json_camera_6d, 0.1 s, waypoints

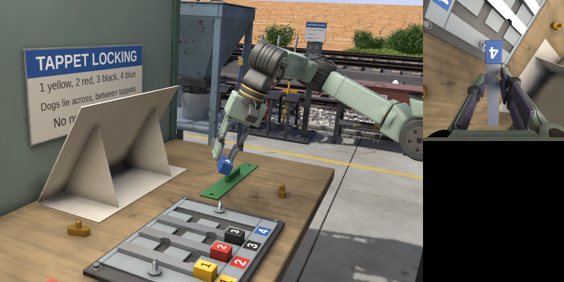R 32 30 996, -39 88 28, -91 -34 -22, 26. Base. Camera 453, 5 -96 -28
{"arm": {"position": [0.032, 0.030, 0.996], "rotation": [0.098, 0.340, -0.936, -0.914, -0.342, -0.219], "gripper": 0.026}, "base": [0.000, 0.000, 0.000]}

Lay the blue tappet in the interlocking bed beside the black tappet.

{"arm": {"position": [0.032, 0.050, 0.960], "rotation": [0.456, 0.382, -0.804, -0.845, -0.096, -0.526], "gripper": 0.000}, "base": [0.000, 0.000, 0.000]}
